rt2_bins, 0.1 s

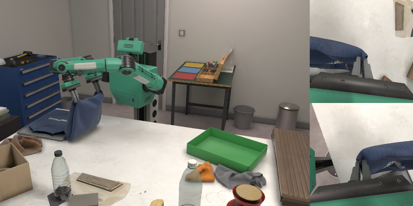R 441 23 1083, -4 40 -92, 100 8 -1, 6. L 648 41 1082, -3 40 -92, 100 9 0, 6. Base. Camera 1735 1344 1687, -78 -52 -35, -56 83 2

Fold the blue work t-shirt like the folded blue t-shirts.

0 128 128 136 128 128 128 238 128 128 136 128 128 128 238 128 128 128
